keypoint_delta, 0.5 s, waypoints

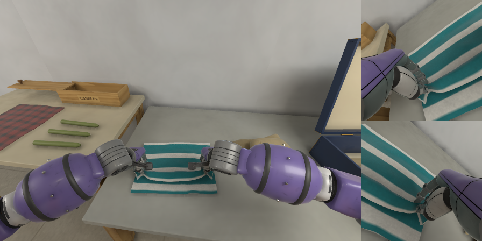R 94 481 347, 0 100 0, 0 0 100, 0, tips 16 45 122, 25 56 125, 4 57 125, -13 51 122. L -147 482 347, 0 100 0, 0 0 -100, 0, tips 16 -43 123, 22 -57 126, 3 -54 125, -12 -48 122. Base. Head 0 36. Camera 533, 0 59 81, 100 0 0

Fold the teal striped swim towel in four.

R500520483t504526486i495482492m501491495r500500500 L500520483t503471485i497522490m501509495r500500500 E500501
